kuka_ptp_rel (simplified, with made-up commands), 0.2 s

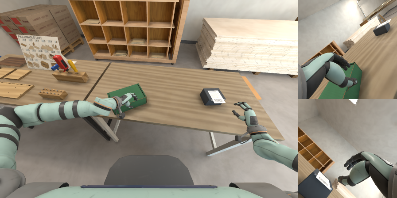R joints -21 83 -25 106 73 60 -33, 394 -478 151, 87 2 -50, 50 1 87, 30, tips 13 18 105, 17 60 105, 3 60 105. L joints 52 61 -72 124 25 -48 91, 442 90 133, 22 -31 -93, -84 42 -34, 36, tips 13 -15 105, 17 -63 105, 3 -64 106. Torso joints 336. Base. Head 0 49. Camera 91 -1 611, 62 0 -78, 0 -100 0

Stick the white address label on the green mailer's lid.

R: PTP_REL {A1 4.65, A2 -3.99, A3 -2.78, A4 -4.34, A5 -2.42, A6 -2.45, A7 2.01}
R: GRIP(30.3)
L: PTP_REL {A1 0.04, A2 -0.05, A3 -0.02, A4 -0.06, A5 0.04, A6 0.00, A7 -0.02}
L: GRIP(36.0)
